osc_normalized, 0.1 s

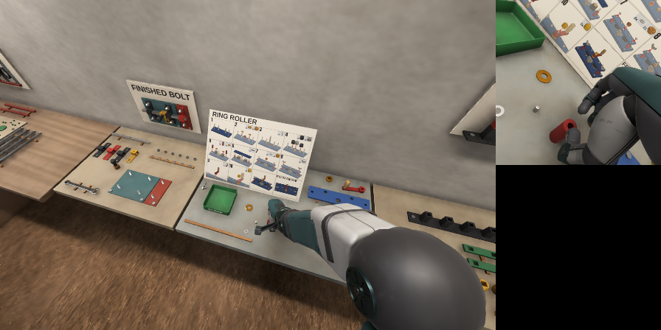R 194 542 53, -9 4 -99, 40 91 0, 13, tips 17 27 106, 17 67 108, 6 44 74. Base. Head 66 49. Camera -28 244 774, 27 60 -75, 91 -41 0

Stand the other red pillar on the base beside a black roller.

[-0.003, 0.001, -0.047, 0.000, 0.000, 0.000, 0.72, 0.000, 0.000, 0.000, 0.000, 0.000, 0.000, 0.000, 0.000, 0.000, 0.000, 0.000, 0.000, 0.000, 0.000]
